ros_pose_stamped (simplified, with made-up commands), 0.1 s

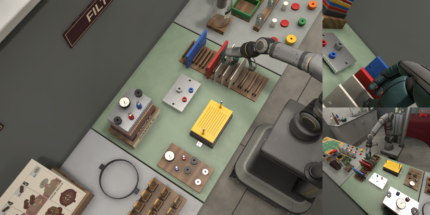R 481 -36 934, 12 7 -99, 98 14 12, 16, tips 13 25 104, 18 53 105, 3 54 105. Base. Camera 220 682 2215, 28 -28 -92, -83 -56 -8
pose: {position: {x: 0.4809, y: -0.0362, z: 0.9338}, orientation: {x: 0.652, y: 0.755, z: 0.064, w: 0.021}}
gripper: {position: 0.0161}
thumb: {thumb_x: 0.0129, thumb_y: 0.0251, thumb_z: 0.1044}
index: {index_x: 0.0178, index_y: 0.0534, index_z: 0.1052}
middle: {middle_x: 0.0033, middle_y: 0.0542, middle_z: 0.1052}
base: {forward: 0.0000, left: 0.0000, turn_left: 0.000}

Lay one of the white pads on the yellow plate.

pose: {position: {x: 0.5018, y: -0.0680, z: 0.9309}, orientation: {x: 0.700, y: 0.706, z: 0.107, w: -0.009}}
gripper: {position: 0.0164}
thumb: {thumb_x: 0.0131, thumb_y: 0.0246, thumb_z: 0.1042}
index: {index_x: 0.0179, index_y: 0.0533, index_z: 0.1052}
middle: {middle_x: 0.0033, middle_y: 0.0540, middle_z: 0.1051}
base: {forward: -0.0001, left: 0.0001, turn_left: 0.000}
